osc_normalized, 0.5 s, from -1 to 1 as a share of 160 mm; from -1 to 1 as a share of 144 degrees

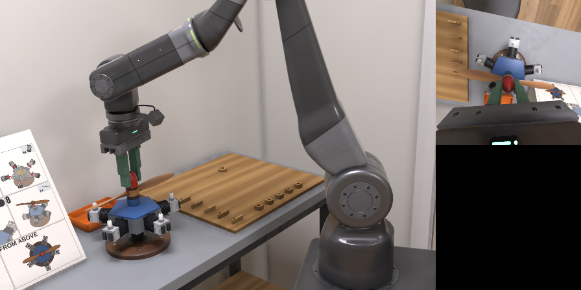R 527 22 977, 0 0 -100, 16 99 0, 26. Base. Camera -26 988 1424, 32 -89 -33, -94 -32 -6

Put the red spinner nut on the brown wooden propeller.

[0.000, 0.003, -0.002, 0.000, 0.000, -0.437, 1.00, 0.000, 0.000, 0.000]
